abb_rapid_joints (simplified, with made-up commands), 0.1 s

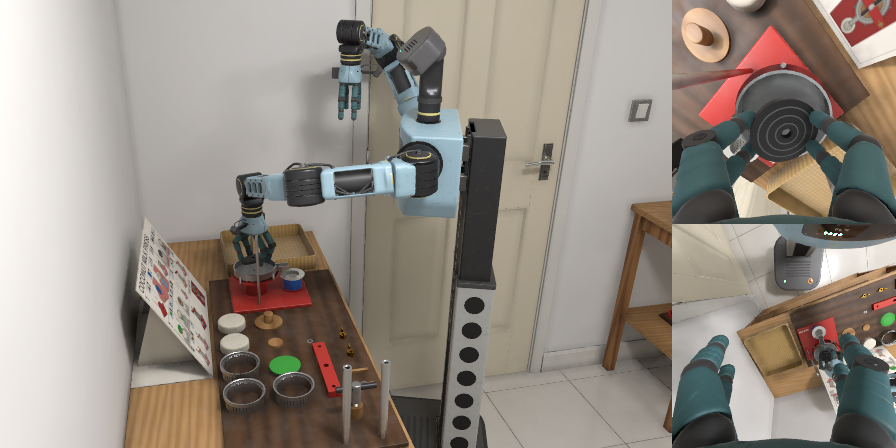R joints 151 44 -98 113 -35 103 163, 281 -132 526, 0 0 -100, 0 100 0, 112, tips 19 -66 131, 19 66 131, -19 66 131, -19 -66 131. L joints 88 21 -106 75 -88 73 30, 528 87 137, -1 0 -100, 91 -41 -1, 54, tips 19 34 130, 19 -36 131, -19 -35 131, -19 34 131. Torso joints 777. Base. Camera 87 1698 967, 11 -91 -40, -99 -13 1
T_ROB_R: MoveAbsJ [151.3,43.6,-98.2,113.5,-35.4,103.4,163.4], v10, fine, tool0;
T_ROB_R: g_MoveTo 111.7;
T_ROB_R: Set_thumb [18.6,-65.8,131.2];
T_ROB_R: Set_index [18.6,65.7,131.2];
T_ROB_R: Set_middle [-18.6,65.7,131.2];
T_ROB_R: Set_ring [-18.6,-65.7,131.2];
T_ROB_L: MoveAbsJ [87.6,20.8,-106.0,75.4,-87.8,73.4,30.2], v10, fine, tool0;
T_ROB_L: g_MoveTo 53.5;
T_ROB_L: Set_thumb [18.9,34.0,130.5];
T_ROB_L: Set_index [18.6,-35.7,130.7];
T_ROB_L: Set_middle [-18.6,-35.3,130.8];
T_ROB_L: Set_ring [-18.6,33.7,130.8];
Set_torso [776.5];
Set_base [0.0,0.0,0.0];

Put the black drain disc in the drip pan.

T_ROB_L: MoveAbsJ [87.1,20.9,-106.3,75.4,-88.4,72.6,30.3], v50, fine, tool0;
T_ROB_L: g_MoveTo 38.6;
T_ROB_L: Set_thumb [18.6,25.9,129.2];
T_ROB_L: Set_index [18.6,-22.4,129.3];
T_ROB_L: Set_middle [-18.6,-21.8,129.1];
T_ROB_L: Set_ring [-18.6,19.8,128.2];
